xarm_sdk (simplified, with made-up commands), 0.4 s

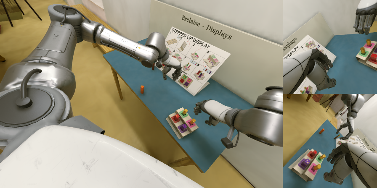R 439 -120 174, 19 -9 -98, 58 82 3, 38, tips 14 24 134, 25 78 136, 7 78 135, -11 78 131. L 591 100 192, 0 0 -100, -58 81 0, 38, tips 14 -24 134, 25 -78 135, 6 -77 135, -12 -78 132. Base. Camera 120 35 647, 51 28 -81, 48 -88 0
right.set_servo_cartesian([439.1, -119.8, 174.3, 178.0, 11.8, 144.4])
right.set_gripper_position(310)
right.move_thumb(14.2, 24.0, 134.0)
right.move_index(25.1, 77.8, 135.5)
right.move_middle(6.7, 78.2, 135.4)
right.move_ring(-11.4, 78.5, 131.3)
left.set_servo_cartesian([590.9, 99.6, 192.5, 180.0, 0.0, -144.6])
left.set_gripper_position(310)
left.move_thumb(14.1, -23.6, 134.2)
left.move_index(24.8, -77.7, 135.3)
left.move_middle(6.4, -77.5, 135.4)
left.move_ring(-11.7, -78.3, 131.7)
base.move(0.0, 0.0, 0.0)

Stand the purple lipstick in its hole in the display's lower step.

right.set_servo_cartesian([488.4, -178.5, 200.8, 178.0, 11.7, 144.3])
right.set_gripper_position(312)
right.move_thumb(14.6, 24.4, 133.9)
right.move_index(25.1, 77.9, 135.3)
right.move_middle(6.6, 78.4, 135.5)
right.move_ring(-11.4, 78.3, 131.3)
left.set_servo_cartesian([591.0, 99.4, 192.5, 180.0, 0.0, -144.6])
left.move_thumb(14.4, -24.0, 134.5)
left.move_index(24.7, -77.1, 135.6)
left.move_middle(6.3, -77.5, 135.4)
left.move_ring(-11.7, -78.5, 131.8)
